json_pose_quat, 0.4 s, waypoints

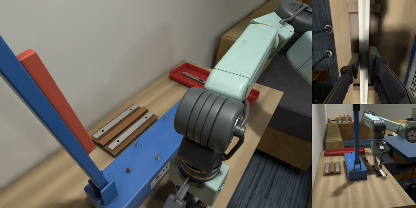R 495 239 32, 0 0 -100, 98 18 0, 16. Base. Camera 394 417 461, 58 -51 -63, -67 -74 -2
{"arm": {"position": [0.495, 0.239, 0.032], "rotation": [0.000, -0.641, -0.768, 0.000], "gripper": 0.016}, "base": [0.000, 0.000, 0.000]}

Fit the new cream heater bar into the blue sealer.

{"arm": {"position": [0.502, 0.234, 0.102], "rotation": [0.001, -0.641, -0.768, 0.000], "gripper": 0.008}}
